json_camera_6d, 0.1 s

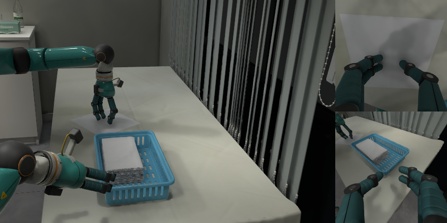R -150 139 801, 42 24 88, 85 23 -47, 33, tips 0 -26 145, 12 24 146, -12 24 146. L -227 22 1369, -4 92 38, 71 30 -64, 36, tips 0 27 145, 12 -26 146, -12 -26 146. Camera 1315, 4 -92 -38
{"right": {"position": [-0.150, 0.139, 0.801], "rotation": [0.319, -0.942, 0.108, 0.851, 0.235, -0.469], "gripper": 0.033, "thumb": [0.000, -0.026, 0.145], "index": [0.012, 0.024, 0.146], "middle": [-0.012, 0.024, 0.146]}, "left": {"position": [-0.227, 0.022, 1.369], "rotation": [0.703, -0.244, 0.668, 0.710, 0.296, -0.639], "gripper": 0.036, "thumb": [0.000, 0.027, 0.145], "index": [0.012, -0.026, 0.146], "middle": [-0.012, -0.026, 0.146]}}

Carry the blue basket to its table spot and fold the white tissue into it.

{"right": {"position": [-0.149, 0.139, 0.802], "rotation": [0.319, -0.942, 0.108, 0.851, 0.235, -0.469], "gripper": 0.033, "thumb": [0.000, -0.026, 0.145], "index": [0.012, 0.024, 0.146], "middle": [-0.012, 0.024, 0.146]}, "left": {"position": [-0.227, 0.025, 1.370], "rotation": [0.703, -0.242, 0.669, 0.710, 0.295, -0.639], "gripper": 0.024, "thumb": [0.000, 0.017, 0.143], "index": [0.012, -0.019, 0.145], "middle": [-0.012, -0.019, 0.145]}}
